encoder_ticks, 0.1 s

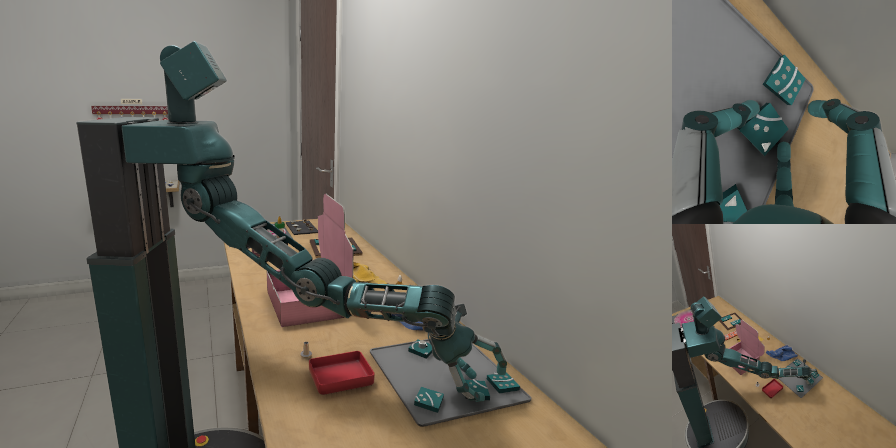R joints 26 58 43 38 -98 30, 720 -195 840, 65 -3 -76, 34 -88 33, 66, tips 0 -42 152, 35 20 152, -35 20 153. Torso joints 542. Base. Camera 437 -992 1420, -5 96 -29, 100 5 2
2345,2704,2535,2483,939,2389,66,0,-42,152,35,20,152,-35,20,153,542,0,0,2048

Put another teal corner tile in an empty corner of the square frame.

2345,2704,2522,2482,951,2381,65,0,-42,152,36,20,152,-36,20,153,543,0,0,2048
